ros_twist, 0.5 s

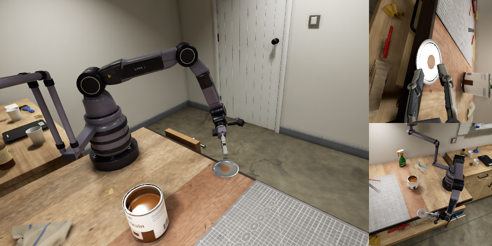R 465 -87 903, 0 -87 -50, 1 -50 87, 24. Camera 373 -790 1418, -6 88 -46, 99 1 -11

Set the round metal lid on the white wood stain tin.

twist: {linear: {x: 0.010, y: 0.041, z: -0.047}, angular: {x: -0.61, y: 0.00, z: 0.00}}
gripper: {position: 0.024}
